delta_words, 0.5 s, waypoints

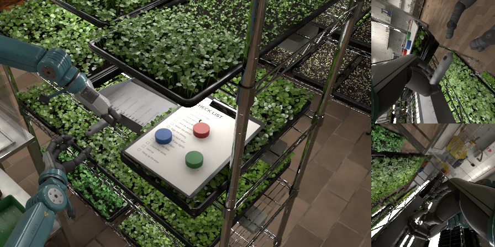R -291 769 715, 55 8 83, -84 10 54, 55, tips 15 12 124, 21 82 126, 4 82 125. L -220 768 816, 24 92 31, -79 0 61, 17, tips 15 -30 124, 21 -62 125, 5 -62 125. Camera 812, 0 69 72, 100 0 0

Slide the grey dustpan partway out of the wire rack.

R left 1 down 1 tipright 1 close 10t500505500i500495500m500495500 L left 38 near 49 ccw 4 close 15t502486496i500508498m500506498
